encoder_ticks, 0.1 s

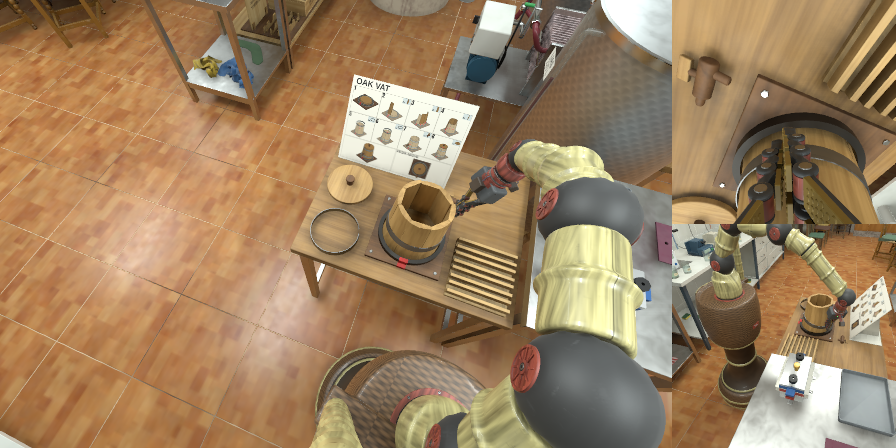R joints -7 29 56 47 20 62 -134, 631 157 884, -25 28 -93, -77 -63 2, 0. Torso joints 289. Base. Camera 34 226 1759, 37 23 -90, 53 -85 0
1971,2376,2689,2583,2278,2754,523,0,289,0,0,2048

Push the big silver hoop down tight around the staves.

1936,2414,2640,2552,2220,2769,673,0,289,0,0,2048
